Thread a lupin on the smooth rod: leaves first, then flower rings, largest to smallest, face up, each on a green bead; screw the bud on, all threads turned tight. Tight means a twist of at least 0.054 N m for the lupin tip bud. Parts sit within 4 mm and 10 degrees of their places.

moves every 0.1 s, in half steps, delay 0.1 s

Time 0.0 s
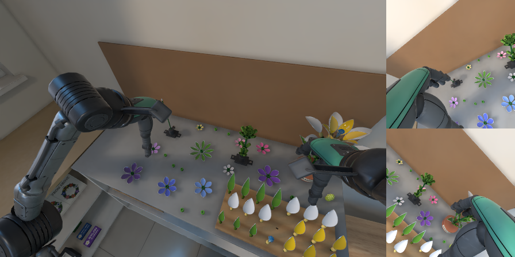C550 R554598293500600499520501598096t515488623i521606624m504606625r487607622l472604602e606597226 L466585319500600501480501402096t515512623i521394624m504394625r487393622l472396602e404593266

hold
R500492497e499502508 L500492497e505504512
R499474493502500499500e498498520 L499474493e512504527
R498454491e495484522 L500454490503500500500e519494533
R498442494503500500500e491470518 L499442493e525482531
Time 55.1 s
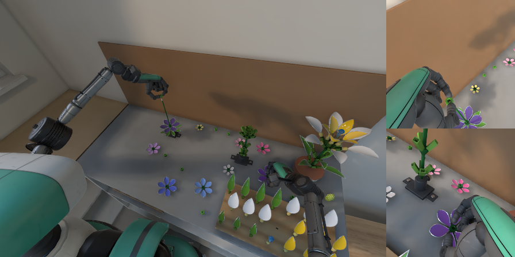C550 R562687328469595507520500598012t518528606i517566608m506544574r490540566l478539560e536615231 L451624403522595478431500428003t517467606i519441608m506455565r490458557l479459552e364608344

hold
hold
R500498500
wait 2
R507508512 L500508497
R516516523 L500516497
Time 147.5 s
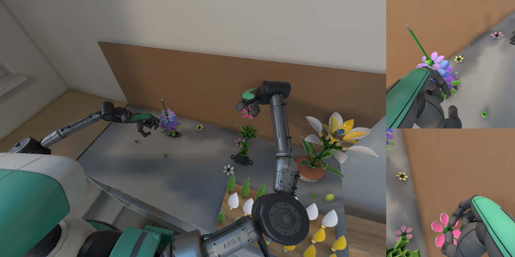C550 R543632378516599506466500594004t518533607i519558609m507545563r490543556l478541551e534607274 L436660378524595479433501426012t518472607i517434608m506457574r490459565l479461559e330629339

R394472528500504500500 L530592436501498502500
R394478528500504500500e483480532 L527582444r500500501
R391480528500506500500e480474532 L520564458
R391482528 L511538475
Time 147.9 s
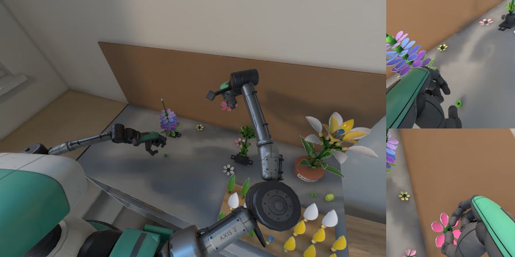C550 R522626384516599505469500595004t518533607i519558609m507545563r490543556l478541551e531604280 L442678365523595479433500426012t518472607i517434608m506457574r490459566l479461559e331637337

R391486528500504500500 L505518488
R392486529
R391488528501504502500
R391488528e458478550
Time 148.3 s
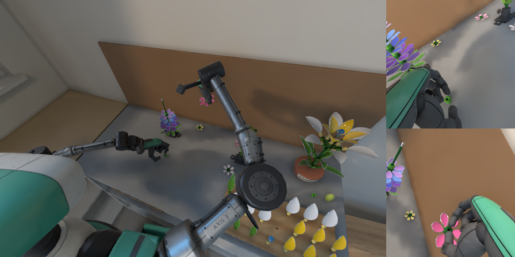C550 R500623390517599504472501596004t518533607i519558609m507545563r490543556l478541551e525600288 L443684362523595479433500426012t518472607i517434608m506457574r490459566l479461559e332640336

R391490528500504500500e453476549
R392492529e445476550
R390496530500502500500
R392498529501502502500
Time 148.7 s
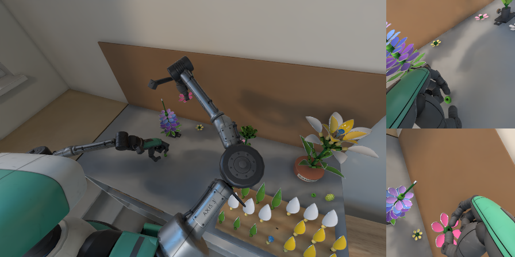C550 R478621395517599504475501597004t518533607i519558609m507545563r490543556l478542551e515595299 L443684362523595479433500426012t518472607i517434608m506457574r490459566l479461559e332640336

R394504528501504502500
R410512522
R434518518e456494528
R462518510
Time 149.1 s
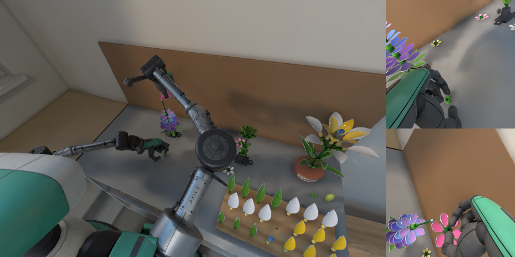C550 R457622401516599504477500597004t518533607i519558609m507545563r490543556l478542551e503594308 L443684362523595479433500426012t518472607i517434608m506457574r490459566l479461559e332640336

hold
hold
hold
hold
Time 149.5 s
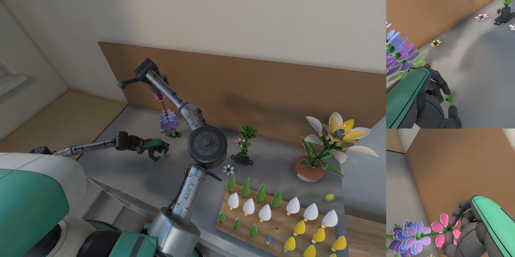C550 R452624403516599504477500597004t518533607i519558609m507545563r490543556l478541551e500593310 L443684362523595479433500426012t518472607i517434608m506457574r490459566l479461559e332640336

R500508500 L502512512
R500518500 L506524523
R500524500 L509532526
R500522500 L509530524501498502500
